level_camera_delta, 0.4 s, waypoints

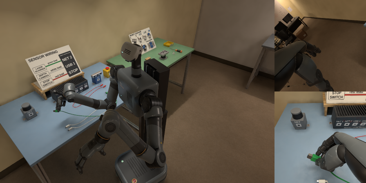R -593 939 1026, -32 82 -47, -46 30 84, 5, tips 16 37 123, 25 60 125, 6 58 125, -14 43 56. L -207 749 485, 0 100 0, 85 0 52, 96, tips 17 13 122, 29 -106 123, 6 -107 125, -18 -107 121. Base. Camera 1091, 0 60 80, 100 0 0

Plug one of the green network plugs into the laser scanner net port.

R462511494475522491495t507538479i498478490m500480489r500500500 L500500500 B500500500
